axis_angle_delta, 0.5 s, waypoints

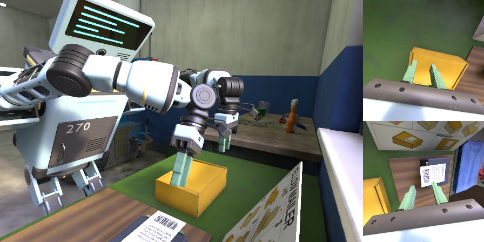R 637 -112 158, 5 -46 -89, 20 -87 46, 41. L 636 174 171, 0 0 -100, -1 -100 0, 34. Base. Camera 863 -469 375, -53 83 -18, 84 54 5

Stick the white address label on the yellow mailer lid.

right position: 0.1 -2.9 -1.5; rotation: -0.23 -0.33 -0.92 10.1
left position: 0.0 0.0 0.1; rotation: -0.92 0.37 -0.15 0.4
base: 0.0 0.0 0.0
